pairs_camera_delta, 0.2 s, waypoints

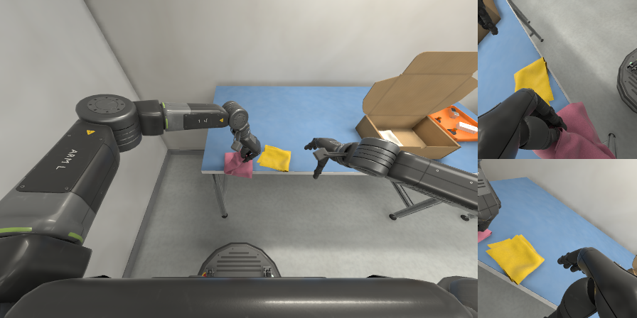R 260 6 567, -9 51 85, 1 -86 52, 96, tips 15 -12 123, 21 105 124, 4 106 125, -13 107 122, -28 104 102. L 23 2 664, -31 54 78, -95 -20 -25, 0, tips 8 -44 124, 21 -48 125, 2 -54 128, -13 -47 122, -28 -49 109. Base. Head 0 52. Camera 1381, 0 -59 -81

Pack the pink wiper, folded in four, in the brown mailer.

R: position x=+0 y=+0 z=+0 thumb thumb_x=+0 thumb_y=+0 thumb_z=+0 index index_x=+0 index_y=+0 index_z=+0 middle middle_x=+0 middle_y=+1 middle_z=+0 ring ring_x=+0 ring_y=+0 ring_z=+0 little little_x=+0 little_y=+0 little_z=+0 | L: position x=+6 y=+3 z=+5 rotation rx=-0.1 ry=-1.2 rz=+0.8 grip=+1 thumb thumb_x=+9 thumb_y=-21 thumb_z=-8 index index_x=-1 index_y=+11 index_z=-5 middle middle_x=+3 middle_y=+14 middle_z=-7 ring ring_x=+0 ring_y=+0 ring_z=+0 little little_x=+0 little_y=+0 little_z=+0 | base forward=+0 left=+0 turn_left=+0.0
